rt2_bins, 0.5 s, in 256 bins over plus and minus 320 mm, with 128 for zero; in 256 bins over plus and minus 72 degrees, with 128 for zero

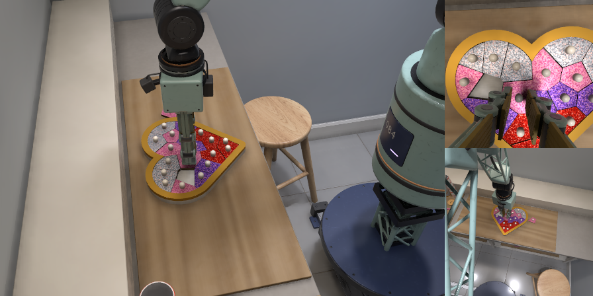R 693 11 56, 0 0 -100, -18 -98 0, 24. Base. Camera 772 752 783, -15 -70 -70, -98 22 -1

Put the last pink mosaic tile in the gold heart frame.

0 128 127 135 128 128 128 220 128 128 128
